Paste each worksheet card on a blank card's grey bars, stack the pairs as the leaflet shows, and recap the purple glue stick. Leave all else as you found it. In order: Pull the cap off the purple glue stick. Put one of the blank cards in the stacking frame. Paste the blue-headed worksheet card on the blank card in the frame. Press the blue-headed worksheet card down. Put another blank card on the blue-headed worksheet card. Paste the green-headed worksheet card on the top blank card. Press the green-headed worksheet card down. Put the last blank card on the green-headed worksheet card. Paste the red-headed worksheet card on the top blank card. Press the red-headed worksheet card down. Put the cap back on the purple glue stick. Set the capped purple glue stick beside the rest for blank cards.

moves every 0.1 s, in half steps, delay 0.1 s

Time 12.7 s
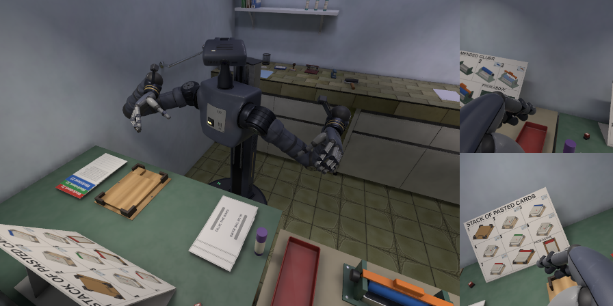C538 R431606432556551435425500434096t515488623i521606624m504606625r487607622l472604602e374636514 L567611383426558466484534593096t515512623i521394624m504394625r487393622l472396602e603668449

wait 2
Li501500500r500511501l500502501
Li502500500m501500500r500542494l502524507
Lm502500500r502564467l506554496
Li502500500r503552448l507562468
Lr502524454l504539454
Lr501504475l502512462
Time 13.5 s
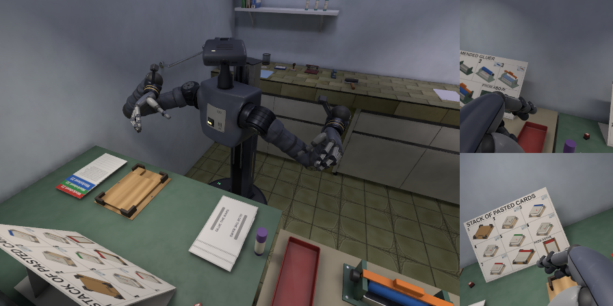C538 R431606432556551435425500434096t515488623i521606624m504606625r487607622l472604602e374636514 L567611383426558466484534593096t515512623i523395624m506394625r489456592l477449599e603668449

hold
Lr500500498
Lr500500498l500500498
Ri501500500r500489501l500498501
Ri502500500m501500500r500458494l502476507
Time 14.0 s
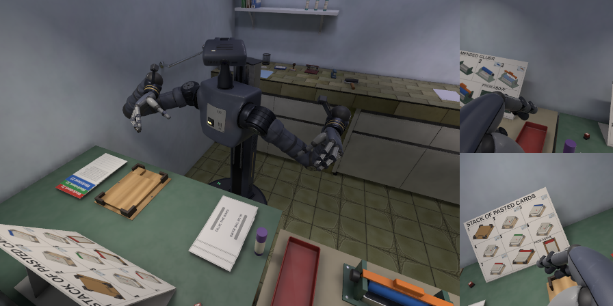C538 R431606432556551435425500434096t515488623i521606624m504606625r487606622l472604602e374636514 L567611383426558466484534593096t515512623i524395624m506394625r490460567l479461560e603668449

Rm502500500r502436467l506446496
Rm502500500r503448447l507438468
Ri501500500r502475456l504461454
Rl502488462
hold
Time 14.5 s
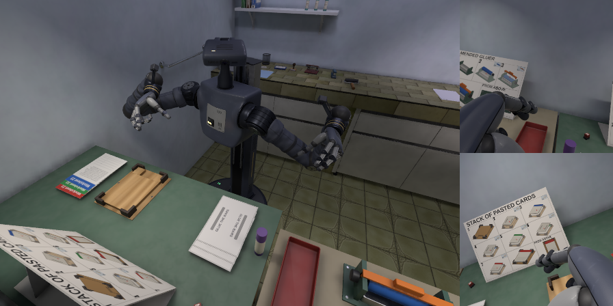C538 R431606432556551435424500434096t515488623i523605624m506606625r490540572l478538570e374636514 L567611383426558466484534593096t515512623i524395624m506394625r490460566l478461560e603668449

Rr500501495l501500494
R500496500l500500498 L500496500
R500484500e500484500 L500484500e500484500
R500468500e500468500 L500468500e499468502
R500454500e500456500 L500454500e501456498
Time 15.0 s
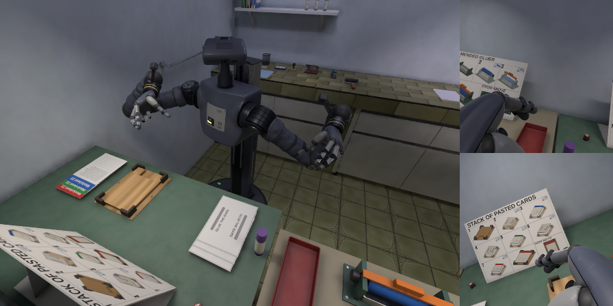C538 R431603432556551435425500434096t515488623i524605624m506606625r490540567l478539560e374634513 L567609383426558466484534593096t515512623i524395624m506394625r490460566l478461560e603666448

R499448502e499450496 L499446502e506450496
R500452500e499452497 L500452500e503452497
R500456500e501456498 L500458500e500458500
R500458500e500458500 L500458500e500458500
R500458500e500458500 L499458502e500458500
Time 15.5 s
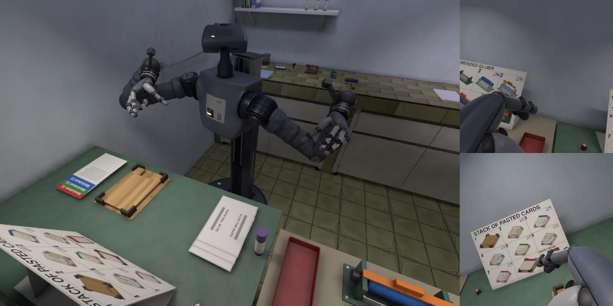C538 R431590432556551435424500434096t515488623i524605624m506606625r490540567l478539560e374622513 L567596383426558466484534593096t515512623i524395624m506394625r490460566l478461560e604654448

R500460500e500460500 L500458500e500460500
R500460500e500462500 L500460500e498460499
R500466500e501466504 L500466500e494466504
R500478500e500476506 L500478500e493476508
hold
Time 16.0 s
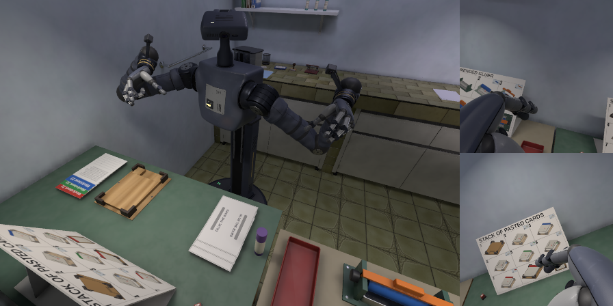C538 R431580432556551435425500434096t515488623i524605624m506606625r490540567l478539560e374611513 L567585383426558466484534593096t515512623i524395624m506394625r490460566l478461560e604643448

hold
R500500500 L500500500
hold
hold
B500500503
B498500515
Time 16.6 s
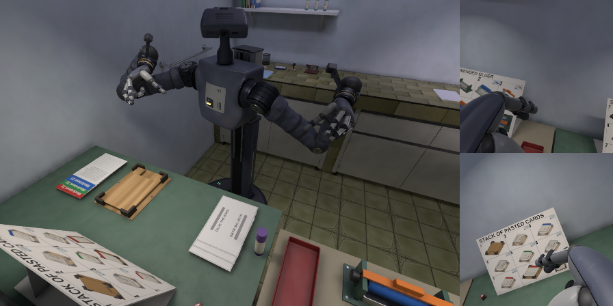C538 R431580432556551435425500434096t515488623i524605624m506606625r490540567l478539560e374610514 L567585383426558466484534593096t515512623i524395624m506394625r490460566l478461560e603642449

B495500533
R504498499 L504500501 B493500550
L508500503 B492500558
B491500558
B492500550
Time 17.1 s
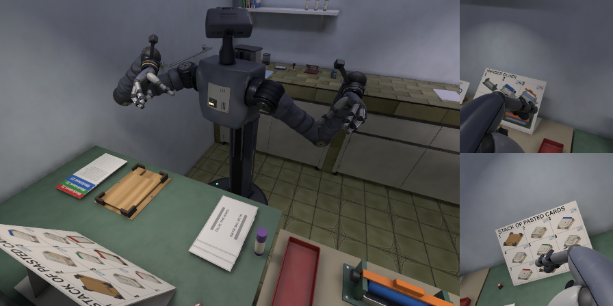C538 R444580425564551443434500425096t515488623i524605624m506606625r490540567l478539560e375610498 L585585394431558456472534590096t515512623i524395624m506394625r490460566l478461560e611642464

B495500535
B497500517
L495500496 B491500512
B477500524
B464499540
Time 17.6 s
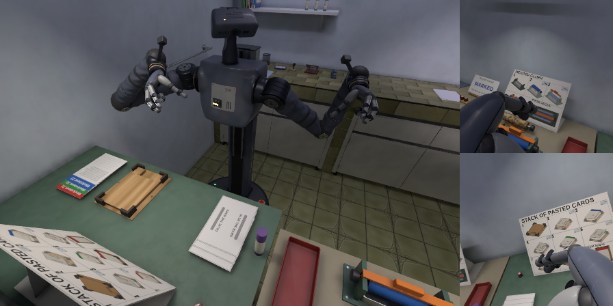C538 R455580420571551451443500418096t515488623i524605624m506606625r490540567l478539560e379610486 L599585407437558449462534586096t515512623i524395624m506394625r490460566l478461560e618642480

L511498517 B459498547
L509498511 B464499540
B479499522
hold
R488508485 L487500483
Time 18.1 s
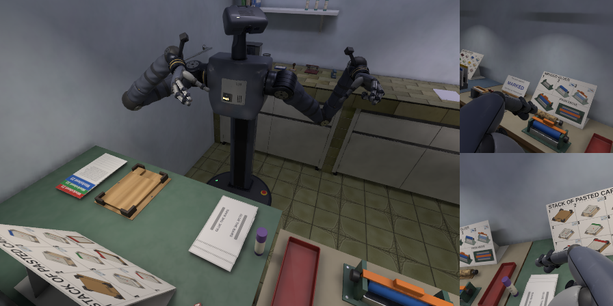C538 R476579432576551460454499411096t515488623i524605624m506606625r490540567l478539560e391610484 L621585438444557440451535580096t515512623i524395624m506394625r490460566l478461560e628642510

hold
hold
L506500508
hold
hold
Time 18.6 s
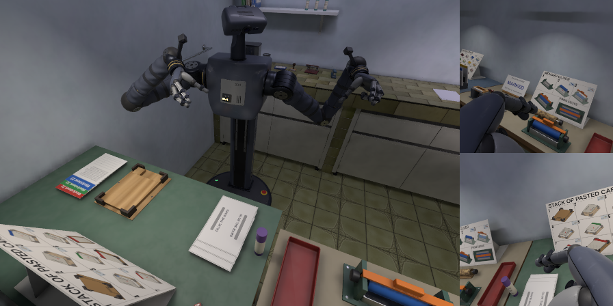C538 R475579431576551461454499411096t515488623i524605624m506606625r490540567l478539560e391610485 L619585436444558441451534580096t515512623i524395624m506394625r490460566l478461560e628642510

hold
hold
hold
L500500500
L499502496
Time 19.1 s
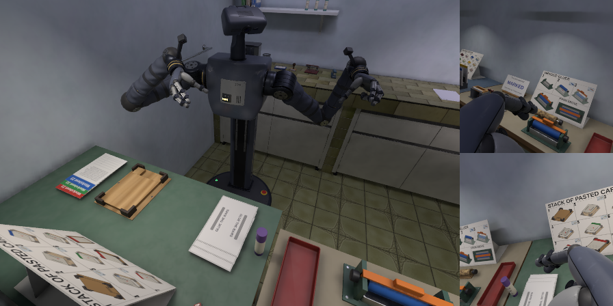C538 R475580430576551461454500411096t515488623i524605624m506606625r490540567l478539560e391610485 L619585436444558441451534580096t515512623i524395624m506394625r490460566l478461560e628642510

L499504491501502498500
L501506485
L501508479499502497500
L498512474499504496500e499506485
L496514467500504494500e501506479
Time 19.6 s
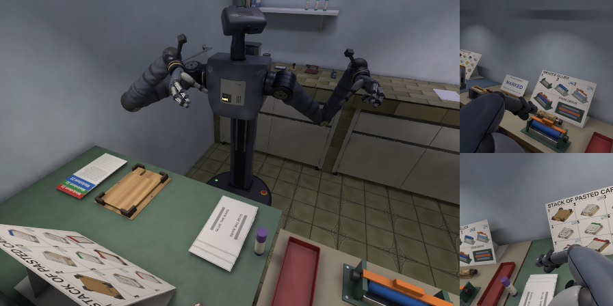C538 R474580430576551461454500411096t515488623i524605624m506606625r490540567l478539560e391610485 L619587433444559442453535581096t515512623i524395624m506394625r490460566l478461560e628642509

L496516463499504491500e501506479
L493520458499506491500e499506478
L491524453499508489500e499506477
L489526446500508487500e500508475
L484528442498508487500e500508470
